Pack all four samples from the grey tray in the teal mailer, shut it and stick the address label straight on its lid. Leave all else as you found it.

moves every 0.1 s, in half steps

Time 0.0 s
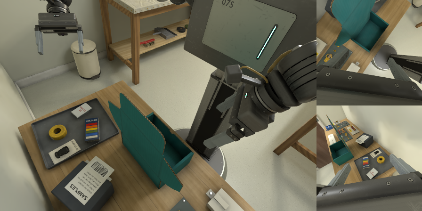C548 R428592383519550416403496476110e454570490 L541589316462591517544502590110e607511259

hold
B495500500
B483500500
B467500500
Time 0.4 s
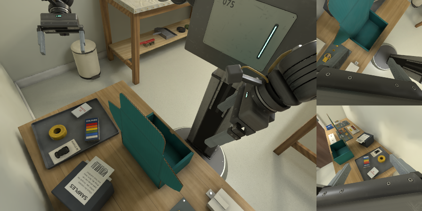C548 R430593385520550416403497476110e456570492 L543590318463591517544501590110e609511261

B454500500
B447500500
B445500500
B450500500
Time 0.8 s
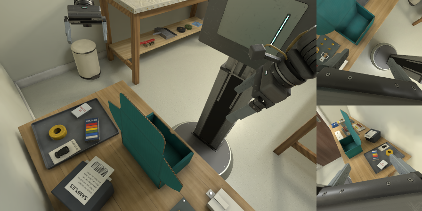C548 R447592403519550415403496476110e470570508 L560589336462591517544502590110e623511277

B461500500
B477500500
hold
hold
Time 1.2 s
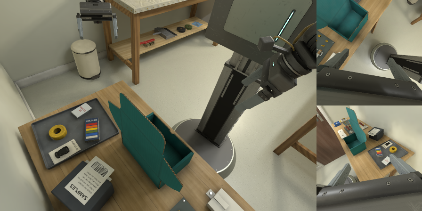C548 R453592410519550415403496476110e478570516 L566589342462591516544502590110e631511285

hold
hold
hold
hold
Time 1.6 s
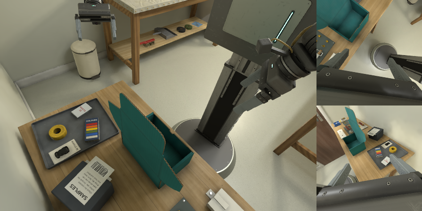C548 R453592409519550416403496476110e478570516 L565589341462591517544502590110e631511285

hold
hold
R498512482504500500497
R500524470508500501500
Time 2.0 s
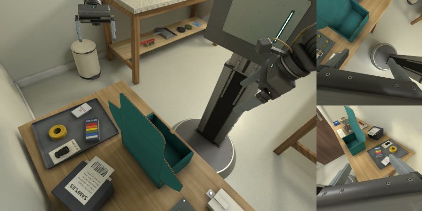C548 R452594407519551416403497475107e477569515 L565589341462591517544502590110e631511285

R498536453512502501494e470524448
R497546441514502504488e467554426
R497556427518500504500e463556407
R496562417520500504494e462544397
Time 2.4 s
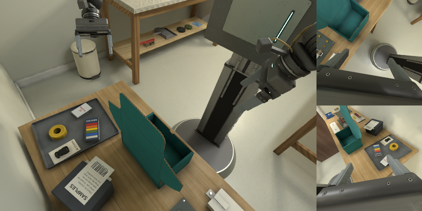C548 R452604394518560422403498476089e471577502 L565589341462591517544502590110e631511285

R497564411522500505500e463530391
R497564411522500505493e466512395
R496566413522502505500e470500398
R496566415522502505494e476496398
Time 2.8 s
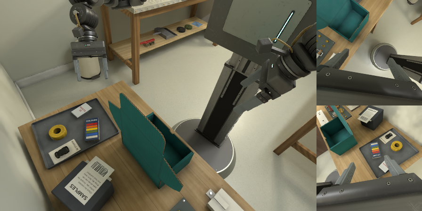C548 R451617376516572432403499476076e464580480 L565589341462591517544502590110e631511285

R496566415522502505500e483502389
R494566415522502505494e490506382
R496564417522502505500
R497560421520502504500
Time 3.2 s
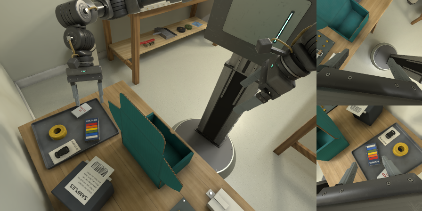C548 R450630359514581444403500476070e461581457 L565589341462591517544502590110e631511285

R498548435516502504500
R499536456512502501500
R499520476
R499508492502500500497
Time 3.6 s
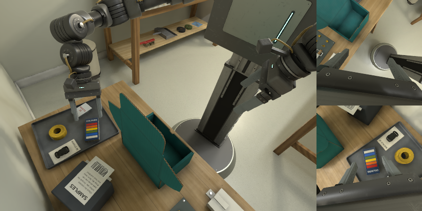C548 R449637351513585449403501477070e463581442 L565589341462591517544502590110e631511285

R498500498500500502497
hold
R502500500
hold
hold
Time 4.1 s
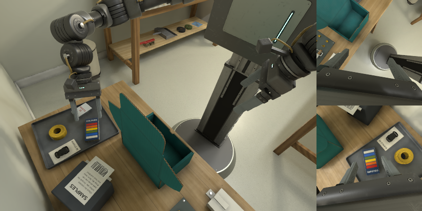C548 R449637351512585449403500477067e463581442 L565589341462591517544502590110e631511285

R500502500
R500520496
R503538490
R504552486500502498500
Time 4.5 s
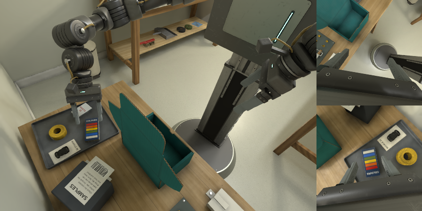C548 R450642349512585449403500477067e464583441 L565589341462591517544502590110e631511285

R501556488
R501552494
R500540498
R502522500
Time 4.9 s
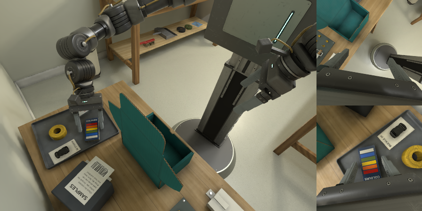C548 R450651348512585449403501477067e466587438 L565589341462591517544502590110e631511285

R502508500
hold
R500498500500500502479
hold
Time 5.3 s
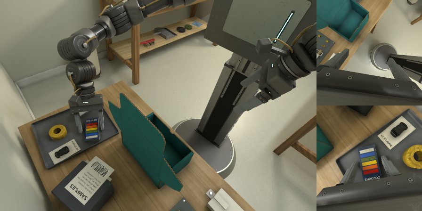C548 R450652348512585449403500477066e466587438 L565589341462591517544502590110e631511285

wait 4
R500500500500500500495
hold
hold
R500478500
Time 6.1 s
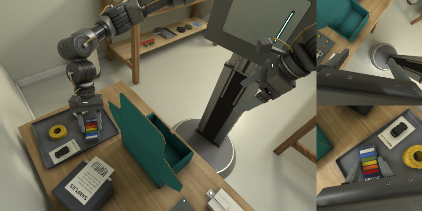C548 R450652348512585449403500477049e466587439 L565589341462591517544502590110e631511285

R502456502
R510428515500494500500
R524418533500488500500
R541424557500480500500e475454561
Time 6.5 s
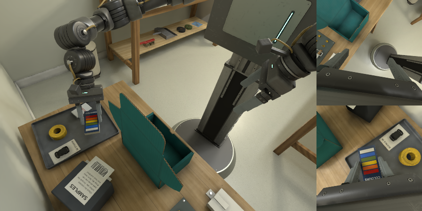C548 R452639351513585449403499474049e463582443 L565589341462591517544502590110e631511285

R561446582502472498500e474450580
R573458593502466498500e477446588
R580462588500466498500e484450583
R592466557500466498500e490462547
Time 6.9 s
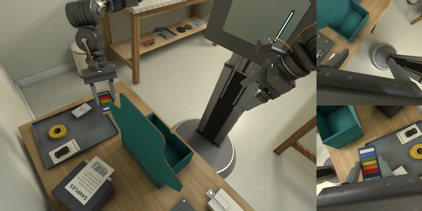C548 R465629367522586454411499455049e459572459 L565589341462591517544502590110e631511285

R603472516500468496500e496480502
R599484466500476498500e498486453
R587492426500486498500e502492420
R580500407502492498500e508498396
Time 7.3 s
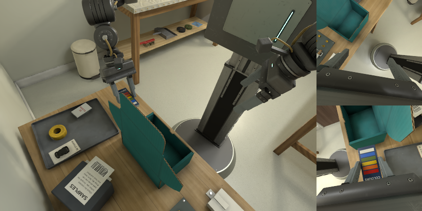C548 R484626363531585458419500441049e458569453 L565589341462591517544502590110e631511285

R574500402500494500500
R572500404500494500500
R572500404500496500500
R567502409500496500500
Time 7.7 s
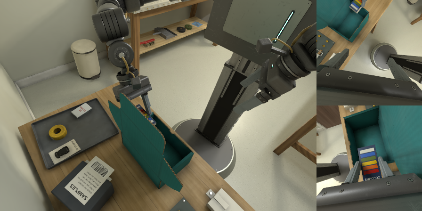C548 R499626344533586460422501438049e463570430 L565589341462591517544502590110e631511285

R563502415498496502500
R548500433
R534498456498498500500
R517498480
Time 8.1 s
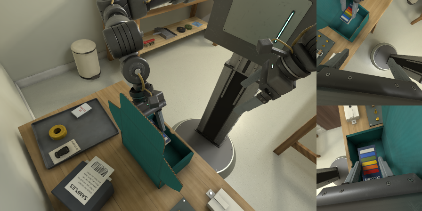C548 R509626330533586460423500436049e469570415 L565589341462591517544502590110e631511285

hold
R500500500500500500500
hold
hold
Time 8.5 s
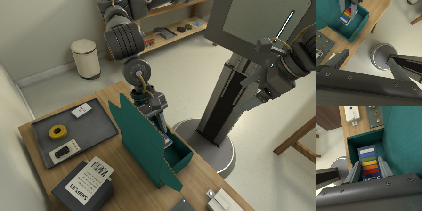C548 R510626329534585460424500436049e470570414 L565589341462591517544502590110e631511285

R502514496
R507532491
R512556483
R517570480
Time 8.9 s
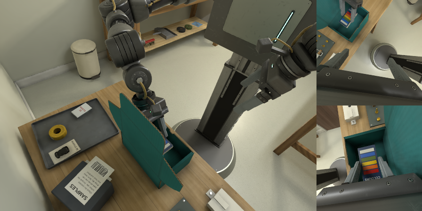C548 R511632327534585461424501435049e472573413 L565589341462591517544502590110e631511285

R517572478
R516568482
R510554487
R505542495
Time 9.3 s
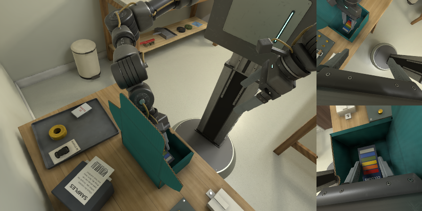C548 R514646323534585461424501435049e476581409 L565589341462591517544502590110e631511285

R500532498
R500526500500500500515
R500516500
hold
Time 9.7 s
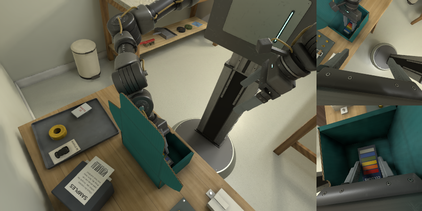C548 R514651323534585461424501435050e478583409 L565589341462591517544502590110e631511285

hold
hold
R500500502
hold
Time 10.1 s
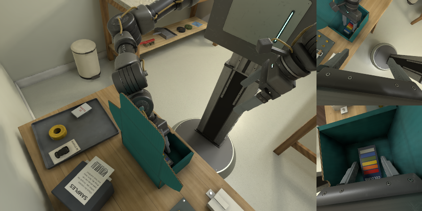C548 R514652323534585461424500435064e478583409 L565589341462591517544502590110e631511285

hold
hold
R500478502
R495456507
R486428516
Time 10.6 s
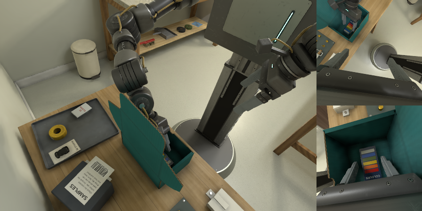C548 R514647323534585460424500435064e476581410 L565589341462591517544502590110e631511285

R476412531
R464408548
R450422563500498500505
R438446577
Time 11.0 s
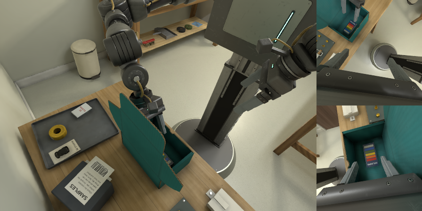C548 R507630332534585460424500435064e468572418 L565589341462591517544502590110e631511285

R429470586502496500508
R427488592502496500500
R423494591500494500503
R421498587500494500500
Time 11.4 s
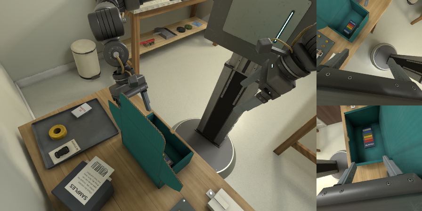C548 R492626350534586461425500433075e461568437 L565589341462591517544502590110e631511285

R414500580500494500504
R405508567502494498500
R397514554502494498500
R391520539500492500500e492466513
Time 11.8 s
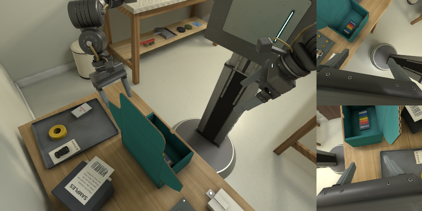C548 R474627364537586463428501430079e458566450 L565589341462591517544502590110e631511285

R388524527500492502505e495460489
R385526520500492502500e500460466
R389528519502494500503e507462442
R393526517502494500500e511462421
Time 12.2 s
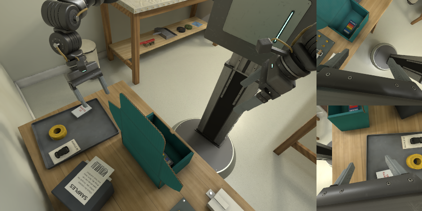C548 R451633370539585465432501426087e458558444 L565589341462591517544502590110e631511285

R400524514500494502500e519474410
R422518511e522492420
R445512507502496502500e520498438
R473504503e512500465
